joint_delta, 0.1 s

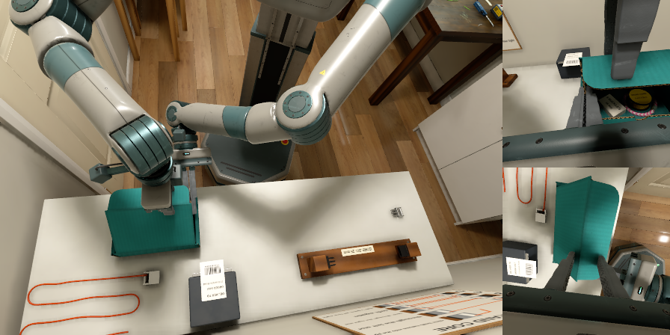R joints 66 28 -73 92 -113 94 126, 641 -132 166, 3 2 -100, -92 -40 -4, 48. L joints 64 -15 -122 72 -160 105 135, 630 -84 88, 83 40 -40, 45 -89 4, 2. Torso joints 846. Base. Camera 780 21 782, -43 2 -90, -27 95 15

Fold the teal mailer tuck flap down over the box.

R504502495501504497501500 L499499499498500501499498
